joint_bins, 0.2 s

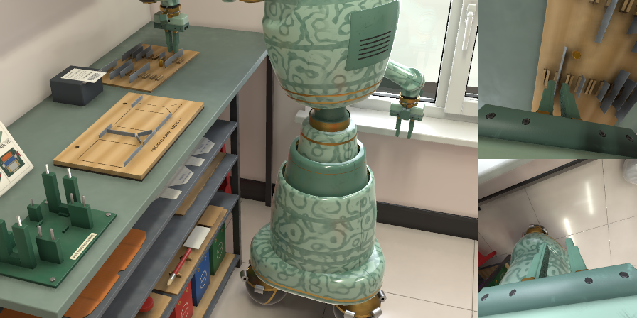R joints 34 -9 142 91 148 79 80, 3 -377 549, 1 1 -100, -87 -50 -1, 30. L joints 90 38 -101 84 110 -87 14, 540 228 856, 1 0 -100, 86 51 1, 12. Torso joints 313. Base. Camera -1242 1246 1652, 69 -50 -52, -59 -80 -2

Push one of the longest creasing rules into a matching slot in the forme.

128 128 128 128 128 128 128 70 126 127 128 126 126 130 127 28 128 128 128 128
